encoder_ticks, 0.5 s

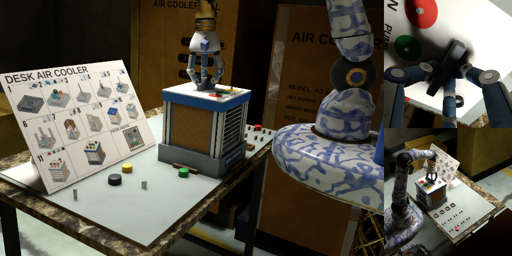R joints -16 14 4 107 0 63 22, 432 136 245, -6 -1 -100, 100 -2 -6, 11, tips 0 -22 146, 9 6 144, -6 6 146. Torso joints 540. Base. Camera -36 998 437, 48 -82 -32, -85 -52 6
1865,2203,2095,3264,2043,2765,2293,11,0,-22,146,9,6,144,-6,6,146,540,0,0,2048

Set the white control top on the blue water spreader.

1863,2187,2097,3232,2045,2814,2295,50,0,-34,146,26,15,146,-30,17,146,540,0,0,2048
